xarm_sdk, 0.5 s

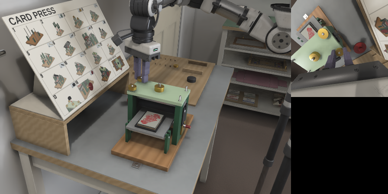R 649 354 183, 0 0 -100, 91 -42 0, 23. Base. Camera 357 1095 550, 30 -82 -48, -93 -37 4
arm.set_servo_cartesian([649.1, 354.2, 183.4, -179.9, 0.0, 65.3])
arm.set_gripper_position(179)
base.move(0.0, 0.0, 0.0)

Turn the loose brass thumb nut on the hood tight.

arm.set_servo_cartesian([649.7, 353.4, 183.4, -179.9, 0.0, 0.5])
arm.set_gripper_position(91)
base.move(-0.1, -0.1, 0.0)
